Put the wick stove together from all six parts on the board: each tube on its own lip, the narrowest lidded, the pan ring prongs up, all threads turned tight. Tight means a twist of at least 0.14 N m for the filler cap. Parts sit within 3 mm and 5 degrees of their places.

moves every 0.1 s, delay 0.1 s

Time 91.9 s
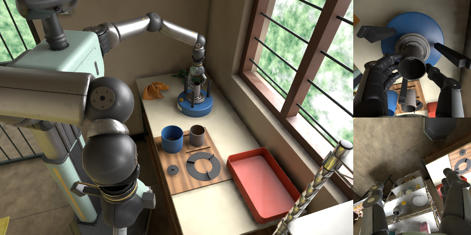C543 R478628302500600501512499599126t500425645i523574647m500574647r477574647e404554324 L535728573500600500600500495052t500535645i523473646m500466647r477474646e468622564

L499502498
L499503498
L499504499
L499504500
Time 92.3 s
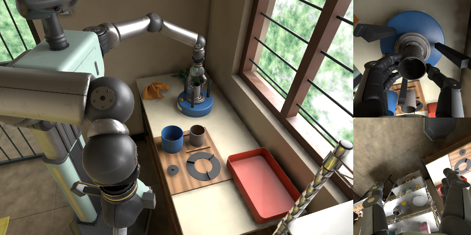C543 R478628302500600501512499599126t500425645i523574647m500574647r477574647e404554324 L535729573500600500600500495052t500535645i523473646m500466647r477474646e469622563

L499503500
L499503499
L499504499
L499504499
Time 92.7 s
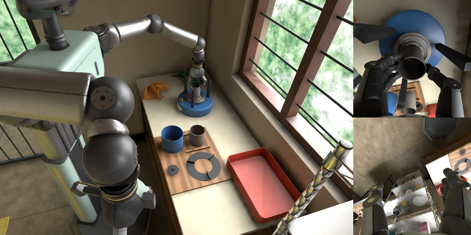C543 R478628302500600501512499599126t500425645i523574647m500574647r477574647e404554324 L535731573500600500600500495052t500535645i523473646m500466647r477474646e470624563

L499503500
L499503500
L498503500
L498498500
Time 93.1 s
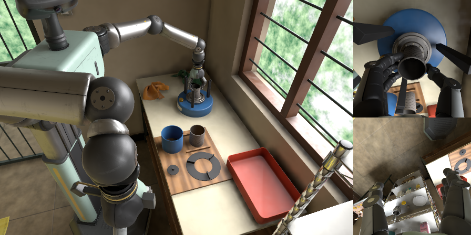C543 R478628302500600501512499599126t500425645i523574647m500574647r477574647e404554324 L536733573500600500600500495052t500535645i523473646m500466647r477474646e470625562

hold
hold
hold
hold
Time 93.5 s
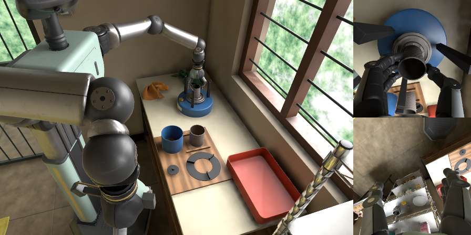C543 R478628302500600501512499599126t500425645i523574647m500574647r477574647e404554324 L536733573500600500600500495052t500535645i523473646m500466647r477474646e470625562

hold
L498499500t500489498i500505499m500511498r500504499
Lt500496500i500502500m500504500r500501500
Lt500501500i500499500m500499500r500499500
hold
L499496499i500499500m500499500r500499500
